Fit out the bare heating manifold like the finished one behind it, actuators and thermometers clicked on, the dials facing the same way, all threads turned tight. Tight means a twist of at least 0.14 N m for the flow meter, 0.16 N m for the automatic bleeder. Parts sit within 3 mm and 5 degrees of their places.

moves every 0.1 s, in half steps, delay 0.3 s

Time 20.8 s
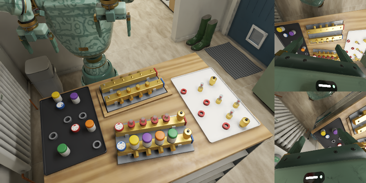C551 R389632415501600500600499501110e319576434 L474615415500600501600500501110e529578457

hold
B501503501
B502511502
R503500501 L503500501 B503522504
B505533507
R507498501 B507543509
B508550510
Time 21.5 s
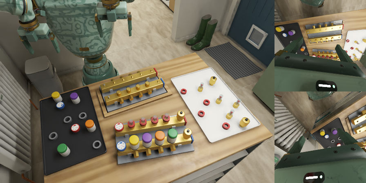C551 R392632414501600500600499501110e321576433 L476615415501600501600499501110e531578457

B509555511
B510558512
B510559512
B509557512
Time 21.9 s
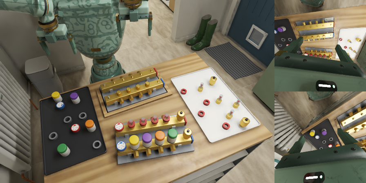C551 R414632411501600500600499504110e340576429 L498615414500600501600500504110e549578458

B508552511
B507546510
B506539508
B505529506
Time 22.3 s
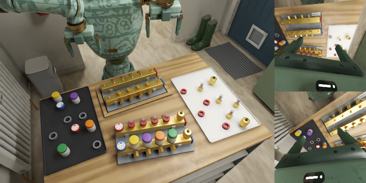C551 R443632407500600500600500508110e368576423 L527616414500600501600500508110e576578459

B503518504
hold
hold
hold
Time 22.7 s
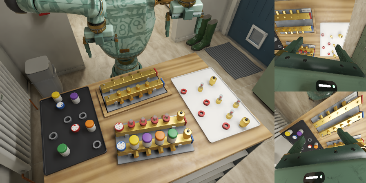C551 R460632406500600500600500510110e387576419 L545616414500600501600500510110e594578460

hold
hold
hold
hold
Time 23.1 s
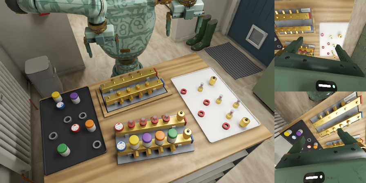C551 R460632406501600500599499510110e389576419 L544615414500600501599500510110e596578461

hold
R500504500 L500504500
R500516500e500518496 L502516499e499506503
R500532500e499536489 L502532499e499516503
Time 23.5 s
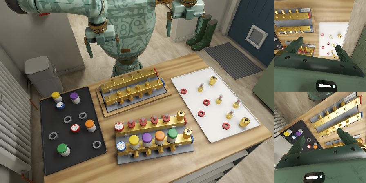C551 R460632406501600500599499510110e389576419 L545615414500600501599500510110e596578461

R499546498e499548485 L499546498e502530499
R501552497502500499500e499550483 L499554498e505536496
R501544502e498542487 L500544500e503532496
R501538502e498540487 L501538502500500500500e503532496
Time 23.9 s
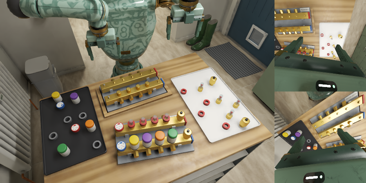C551 R460637406501600500599499510110e389580418 L545621414500600501599500510110e596580461

R498536501e498540487 L499534503e502532495
R500534500e498538487 L500534500e503530496
R500532500e499536489 L500532500e501526497
R501532502e498536487 L501532502e500524500
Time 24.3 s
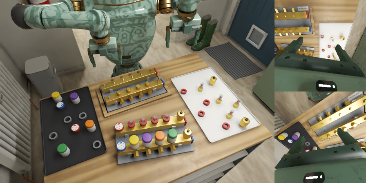C551 R461646405501600501599499510110e389589415 L545629414500600501599500510110e597587460

R499534503e498540487 L501534502e499522503
R499538503e499544485 L501538502e498520505
R498536501e499542485 L499536503e495514509
R499526503498500501500e498536487 L500526504e494510512
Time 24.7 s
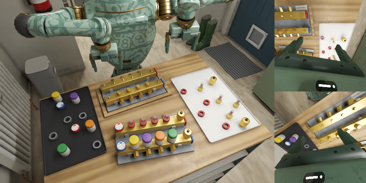C551 R461654405501600501599499510110e389597412 L545638414500600501599500510110e598593460

Re500522491 L498512505e494504512
L500500504
hold
hold
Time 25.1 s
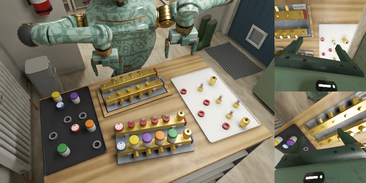C551 R460661406500600500599500510110e388606409 L545645414500600501599500510110e597597462

hold
R488504488500510500500 L513512494500506500500
R473506475500524500500 L528524489500514500500e522542490
R454510460500546500500 L549540481500528500500e532560494
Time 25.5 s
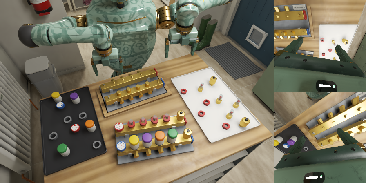C551 R460661406500600500599500510110e388607409 L545644415500600501600500510110e597597463

R441512446500568500500 L565554474500542500460
R433514439500586500500 L577564470499556498460
R432514435500598500460 L582568468499566498460
R432514437498602501460 L582570468499564498471
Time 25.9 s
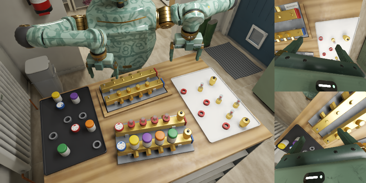C551 R455662401501600500600499492110e383609410 L550649412500600501600500499110e601604462

R436514440498604501460 L577568470499558498500
R438512443498604501482 L562558477499544498500
R440512444500602500500 L543548484500528500500
R438514443500602500500 L522536490498514501500
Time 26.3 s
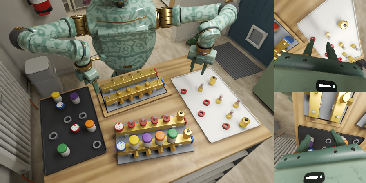C551 R439665386501600500565499424056e373613414 L569665405500600501588501452041e607618464

R434514440499602503500 L507526497497506499500
R433516439499598503500 L500514500
R437518441498588501500
R445518449498570501500
